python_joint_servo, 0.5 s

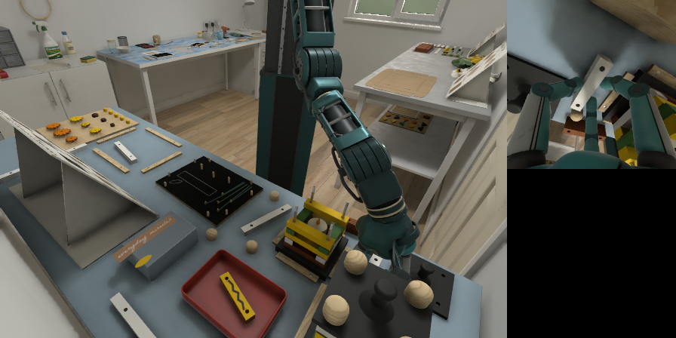R joints -23 32 48 31 -52 127, 538 244 31, 0 0 -100, -46 -89 0, 30, tips 0 -23 153, 20 12 152, -20 12 153. Torso joints 798. Base. Camera 900 75 501, -80 -16 -58, -23 97 3
arm.servo_j([-0.403, 0.560, 0.838, 0.546, -0.900, 2.220])
arm.gripper.move(0.030)
arm.move_thumb(0.000, -0.023, 0.153)
arm.move_index(0.020, 0.012, 0.152)
arm.move_middle(-0.020, 0.012, 0.153)
torso.move(0.798)
base.move(0.000, 0.000, 0.000)

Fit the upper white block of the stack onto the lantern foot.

arm.servo_j([-0.402, 0.538, 0.950, 0.513, -0.978, 2.275])
arm.gripper.move(0.010)
arm.move_thumb(0.000, -0.018, 0.150)
arm.move_index(0.015, 0.008, 0.150)
arm.move_middle(-0.016, 0.009, 0.151)
